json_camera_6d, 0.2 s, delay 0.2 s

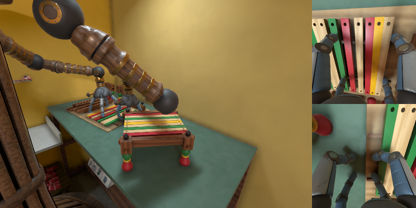R -186 99 1059, -3 93 36, -17 -36 92, 76, tips 0 -48 179, 47 -1 178, 0 48 179, -48 0 179. L -383 46 1147, 7 95 29, -98 12 -14, 195, tips 0 110 179, 110 0 179, 0 -110 179, -110 0 179. Base. Camera 517, 3 -93 -37
{"right": {"position": [-0.186, 0.099, 1.059], "rotation": [-0.985, 0.031, -0.167, -0.167, -0.365, 0.916], "gripper": 0.076, "thumb": [0.000, -0.048, 0.179], "index": [0.047, -0.001, 0.178], "middle": [0.000, 0.048, 0.179], "ring": [-0.048, 0.000, 0.179]}, "left": {"position": [-0.383, 0.046, 1.147], "rotation": [0.165, 0.274, -0.947, -0.984, 0.117, -0.138], "gripper": 0.195, "thumb": [0.000, 0.110, 0.179], "index": [0.110, 0.000, 0.179], "middle": [0.000, -0.110, 0.179], "ring": [-0.110, 0.000, 0.179]}, "base": [0.000, 0.000, 0.000]}

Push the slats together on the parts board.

{"right": {"position": [-0.200, 0.096, 1.068], "rotation": [-0.985, 0.032, -0.167, -0.167, -0.365, 0.916], "gripper": 0.076, "thumb": [0.000, -0.048, 0.179], "index": [0.049, 0.000, 0.179], "middle": [0.000, 0.049, 0.179], "ring": [-0.049, 0.000, 0.179]}, "left": {"position": [-0.367, 0.051, 1.137], "rotation": [0.165, 0.274, -0.947, -0.984, 0.117, -0.137], "gripper": 0.195, "thumb": [0.000, 0.110, 0.179], "index": [0.110, 0.000, 0.179], "middle": [0.000, -0.110, 0.179], "ring": [-0.110, 0.000, 0.179]}, "base": [0.000, 0.000, 0.000]}
